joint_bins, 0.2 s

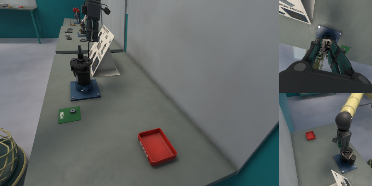R joints 136 26 45 81 -42 -86 42, 803 -181 288, -13 2 -99, -15 -99 0, 28. Torso joints 480. Base. Camera 608 -959 464, 47 70 -53, 86 -50 9

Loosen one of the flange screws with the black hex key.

129 128 127 130 127 130 129 64 128 128 128 128
